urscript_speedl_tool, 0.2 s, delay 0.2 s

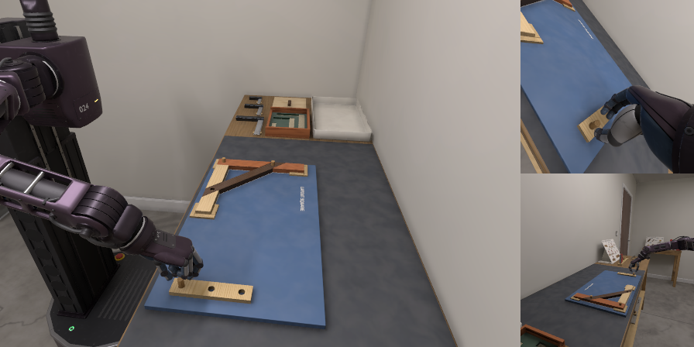R -150 483 422, 0 100 0, 97 0 23, 24, tips 13 21 104, 20 57 105, 5 58 105, -9 34 55, -18 33 50. Base. Camera 1406, 1 52 85, 100 -1 0

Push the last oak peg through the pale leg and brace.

speedl(in_tool([0.004, -0.001, 0.029, 0.00, 0.00, 0.00]), a=5)
rq_move(207)
set_thumb([0.000, 0.010, 0.000])
set_index([0.000, -0.010, 0.000])
set_middle([0.000, -0.012, 0.000])
set_ring([0.000, 0.000, 0.000])
set_little([0.000, 0.000, 0.000])
set_base([0.000, 0.000, 0.00])
